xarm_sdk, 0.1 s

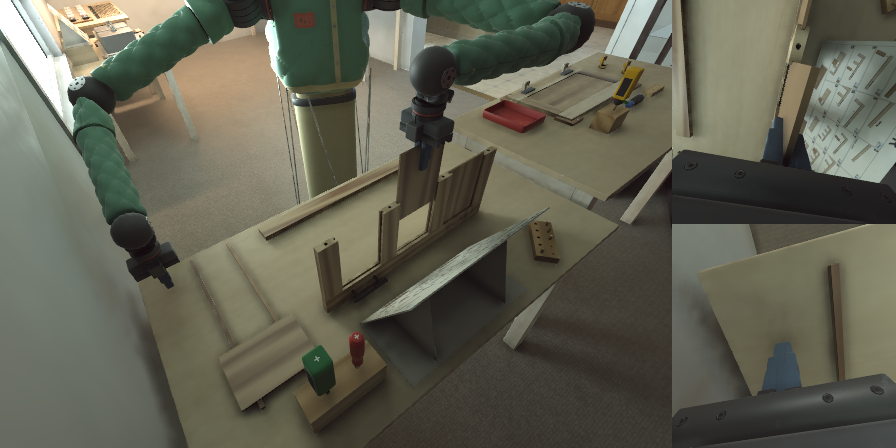R 757 -506 43, 0 0 -100, -49 87 0, 0. L 719 191 328, 0 0 -100, 86 52 0, 5. Base. Camera 1365 -35 782, -72 2 -69, 9 99 -7
right.set_servo_cartesian([757.0, -505.7, 43.1, 179.9, -0.2, -150.5])
right.set_gripper_position(0)
left.set_servo_cartesian([719.0, 191.3, 327.6, -179.9, 0.2, 121.0])
left.set_gripper_position(36)
base.move(0.0, 0.0, 0.0)

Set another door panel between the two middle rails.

right.set_servo_cartesian([757.0, -506.0, 42.9, 179.9, -0.2, -150.5])
right.set_gripper_position(1)
left.set_servo_cartesian([719.3, 191.1, 287.0, -179.9, 0.2, 121.0])
left.set_gripper_position(0)
